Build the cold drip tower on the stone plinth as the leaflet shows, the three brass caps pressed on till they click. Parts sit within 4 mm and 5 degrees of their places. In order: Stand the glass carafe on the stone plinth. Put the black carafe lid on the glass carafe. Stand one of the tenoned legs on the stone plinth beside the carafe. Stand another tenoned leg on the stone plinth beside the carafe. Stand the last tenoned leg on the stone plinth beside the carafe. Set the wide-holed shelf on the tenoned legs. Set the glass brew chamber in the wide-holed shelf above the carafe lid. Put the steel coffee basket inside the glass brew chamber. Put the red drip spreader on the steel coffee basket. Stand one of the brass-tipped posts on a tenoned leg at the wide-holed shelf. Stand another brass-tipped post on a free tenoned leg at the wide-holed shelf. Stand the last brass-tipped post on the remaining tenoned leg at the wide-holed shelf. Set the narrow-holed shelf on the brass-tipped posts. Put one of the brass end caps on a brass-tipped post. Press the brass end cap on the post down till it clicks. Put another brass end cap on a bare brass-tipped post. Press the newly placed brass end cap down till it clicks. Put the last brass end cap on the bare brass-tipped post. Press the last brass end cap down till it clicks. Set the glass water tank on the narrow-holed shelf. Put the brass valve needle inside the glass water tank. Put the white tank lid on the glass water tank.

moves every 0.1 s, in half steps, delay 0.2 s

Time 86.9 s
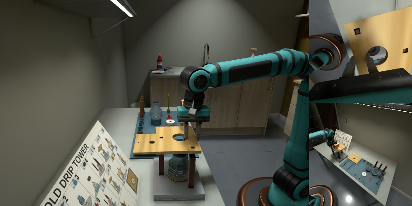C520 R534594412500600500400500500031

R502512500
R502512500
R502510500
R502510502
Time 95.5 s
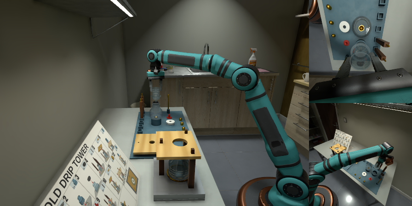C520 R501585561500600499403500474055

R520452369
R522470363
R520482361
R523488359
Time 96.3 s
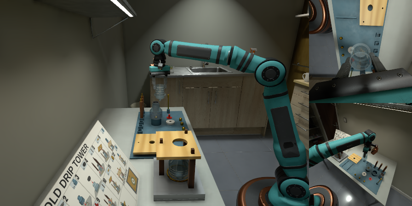C520 R507573518500600500403500474055

R521490359
R521490359
R523490359
R523490359
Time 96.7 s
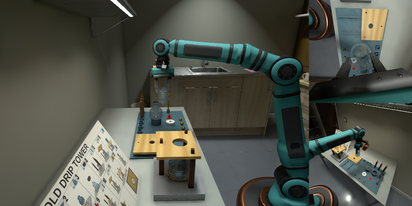C520 R511571495500600500403500474055

R522490361
R522490361
R522490361
R523490359
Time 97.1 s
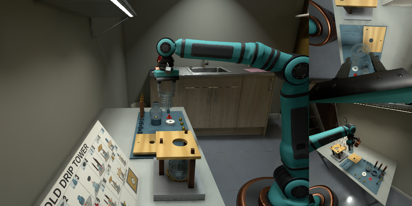C520 R514570471500600500403500474055

R523492359
R523492359
R520492361
R520492361
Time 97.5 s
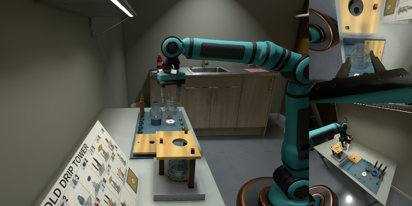C520 R517569448500600500403500474055

R521498365
R522510369
R519528391
R514550423
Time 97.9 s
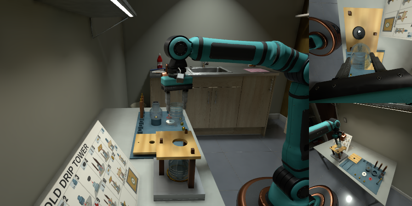C520 R521569425500600500403500474055

R507560456
R505556483
R503538497498500501500
R502520501
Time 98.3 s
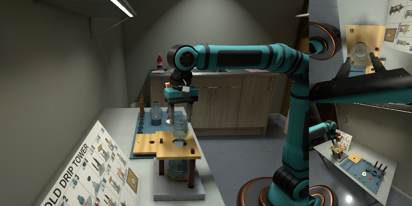C520 R523577412501600500403500474055

hold
hold
hold
hold
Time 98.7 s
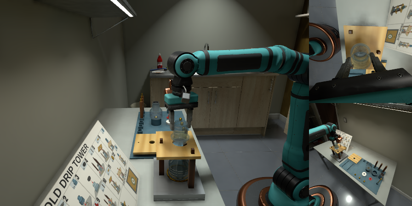C520 R523581411500600499403500474055

R503496503
hold
R503496505
R504496507
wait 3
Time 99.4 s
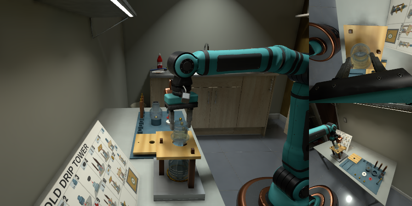C520 R523581412500600499403500474055

hold
R501500502
R503504503
R503508503
R504510501
R502510501
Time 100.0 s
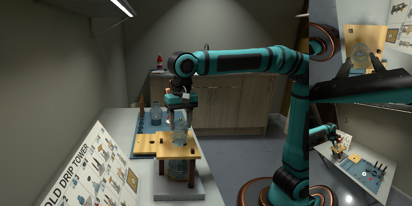C520 R523582412500600499403500474055

R502510501
R501510502
R503510503
R503510503
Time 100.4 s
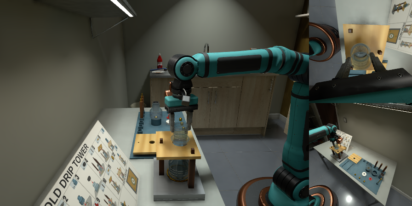C520 R523584412500600499403500474055

R504510501
R502508501
R502504501
hold
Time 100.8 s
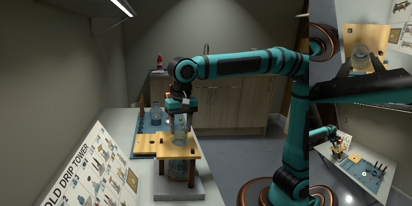C520 R523586412500600499403500474055

hold
R501500502500500500518
hold
hold
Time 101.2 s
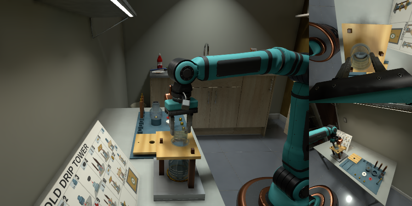C520 R523587412500600499403500474055

hold
R504482501
R504460501
R502438509
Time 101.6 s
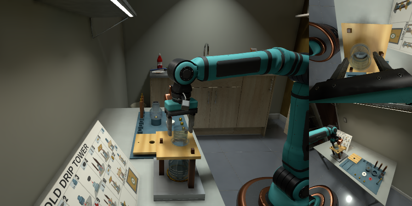C520 R523587412500600499403500474073

R499426527500498500500
R495432557
R490452591500494500500
R488478619500494500500
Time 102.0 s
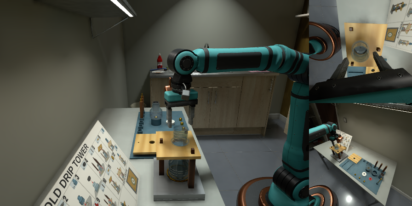C520 R523578415500600499404500474073

R485500635500492500500
R486514640500490500500
R486520642500490500500
R486522642502488501500
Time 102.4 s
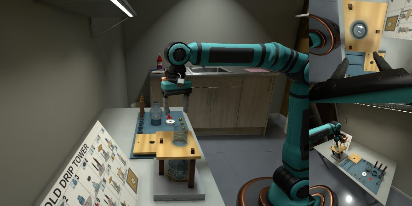C520 R520575434500600499405500470073

R483524642502488501500
R484524641502488501500
R485524642502488501500
R485524640502486501500
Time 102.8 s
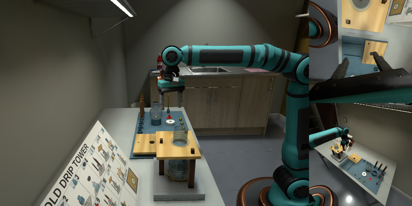C520 R517579457501600498407500464073

R484524641502486501500
R483522641502486501500
R485522641502486501500
R484524641502486501500
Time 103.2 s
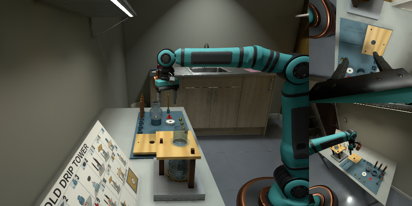C520 R514583481501600499410500457073

R486524639502486501500
R485524640502486501500
R485522639502486501500
R484524640500486500500
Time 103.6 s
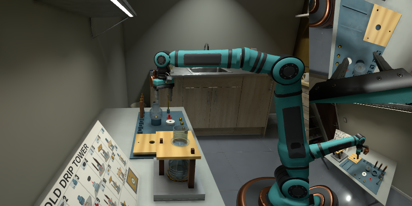C520 R511587504500600499414500449073

R484522639500486500500
R484524640502486501500
R484522640502486501500
R484522639503486500500
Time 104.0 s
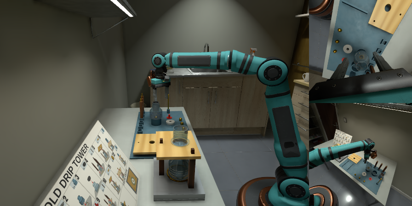C520 R508591528500600498418499442073

R484522638503488500500
R484524637503488500500
R486522638502488501500
R485524636500490500500
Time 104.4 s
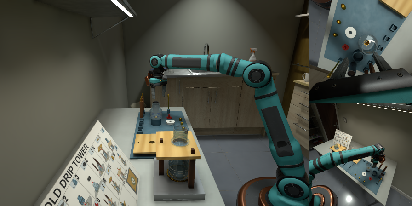C520 R505595551500600499423500436073

R484528634500490500500
R485538624500492500500
R490548605501492501500
R493552574
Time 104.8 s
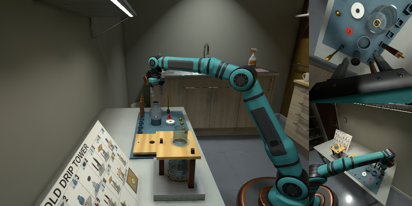C520 R502600575500600499427499432073

R496548544
R497534520
R500520506
hold
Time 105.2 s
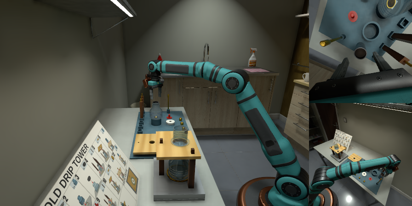C520 R501609587500600499429499429073

hold
R501496499
hold
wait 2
R501496496
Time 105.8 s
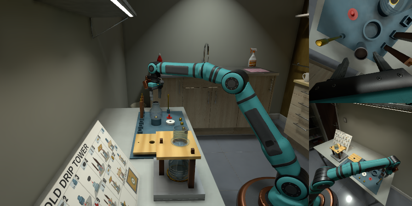C520 R501611588500600499429499429073

R501496493
hold
R500496494
hold
hold
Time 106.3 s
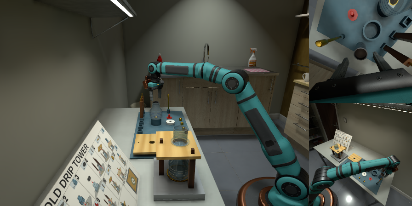C520 R500611587500600499429499429073

hold
R503500497
R501518499
R501538499
R500548497
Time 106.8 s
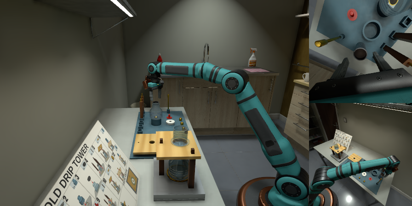C520 R500611587500600499429499429073

R500544497
R501528496
hold
hold
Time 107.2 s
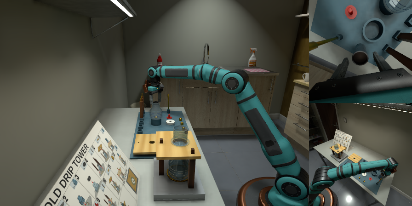C520 R500619587500600499429499429073

hold
R501498499500500500467
hold
hold
hold
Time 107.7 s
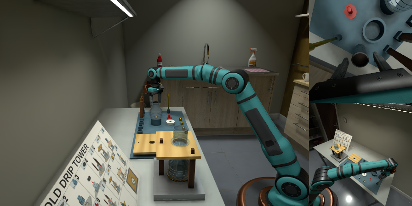C520 R500620587500600499429499429072

R503492497
R503472497
R503444497500500500492
R503408494
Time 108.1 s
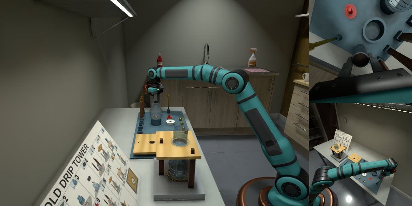C520 R500620587500600499429499429047

R503382489
R504368473
R507366456
R510378431
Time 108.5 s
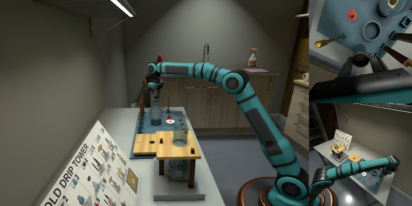C520 R500608587500600499429499429047

R512394408
R515416388
R518434374
R518452366
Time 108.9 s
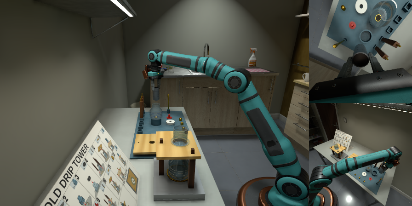C520 R501588577500600499429499429047

R519464361
R521472360
R521474360
R521474360
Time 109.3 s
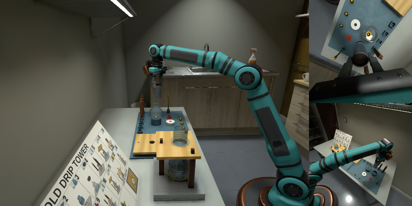C520 R504579556500600499429500429047

R519474359
R519474359
R519474359
R519474358
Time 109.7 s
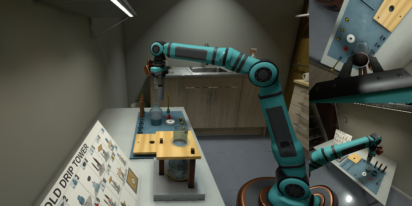C520 R507575533500600499429500430047

R519474359
R519474359
R521474360
R521472360
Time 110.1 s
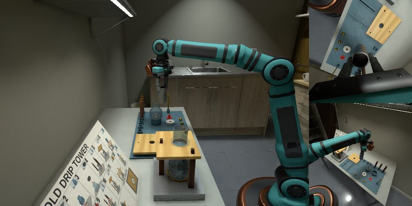C520 R510571509500600500429500429047

R521474360
R521474360
R521474360
R521474360
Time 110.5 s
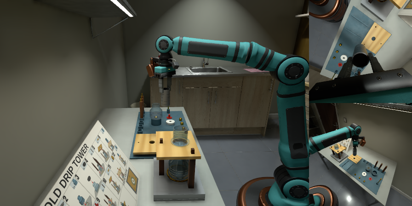C520 R513567486500600500429500429047

R521474360
R519474361
R519474361
R519474361
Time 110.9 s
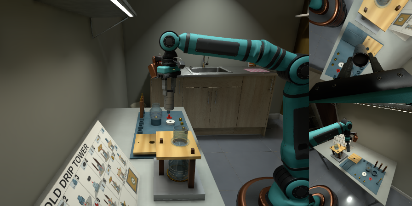C520 R516564462500600500429500429047

R519474361
R519474361
R519476364
R519486375
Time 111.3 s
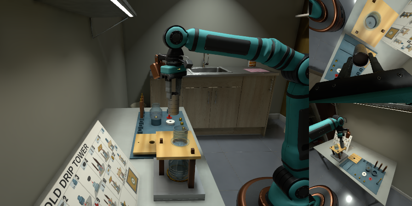C520 R519560439500600500429500430047

R517498392
R512512425499500499500
R507522456
R504520482
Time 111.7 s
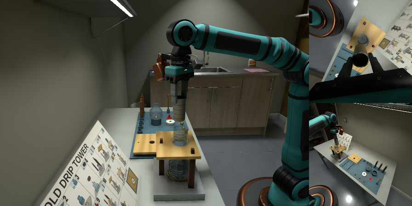C520 R522557417500600500429500429047

hold
hold
hold
hold
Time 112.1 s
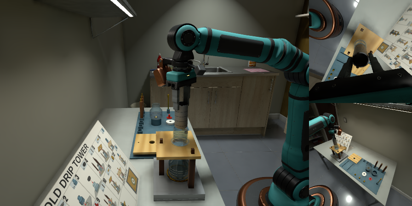C520 R523561411501600499429500429047

hold
hold
R503496506
hold
R503498506
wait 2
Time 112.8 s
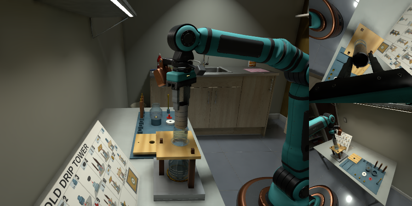C520 R523561412501600499429500429047

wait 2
R501500501
R500504503
R500508503
R501510501
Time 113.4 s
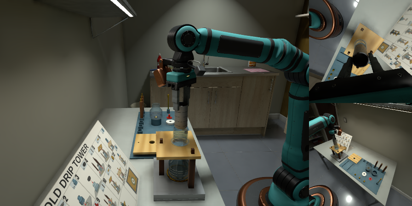C520 R523561412501600499429500429047

R503510503
R504510501
R503508503
hold
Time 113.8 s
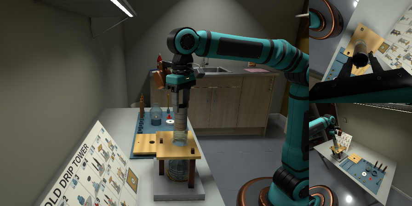C520 R523564412501600499429500429047

R501500501
hold
hold
R503512500
R504528501
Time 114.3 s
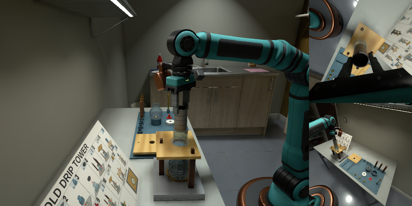C520 R523565412501600499429500429047

R503542503
R503550503
R501552501
R503552500
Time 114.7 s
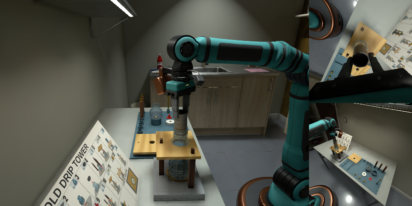C520 R523570412501600499429500429047

R504544501
R503536503
R503522503
hold
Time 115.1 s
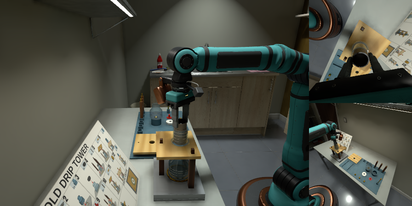C520 R523579412501600499429500429047

hold
hold
R501498501500500500518
hold
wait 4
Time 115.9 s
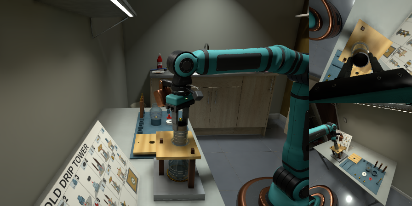C520 R523581412501600499429500429047

hold
R504498501
R504484501
R503462503
R501442516500498500500
